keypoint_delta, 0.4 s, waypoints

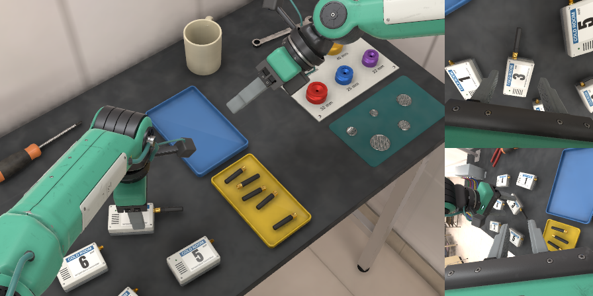R 25 734 592, -72 64 -25, 30 62 72, 30. L -147 870 478, -1 100 0, 6 0 -100, 66. Camera 1788, 0 83 56, 100 0 0

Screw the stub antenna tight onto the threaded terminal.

R500500500 L500451500500500499500501499
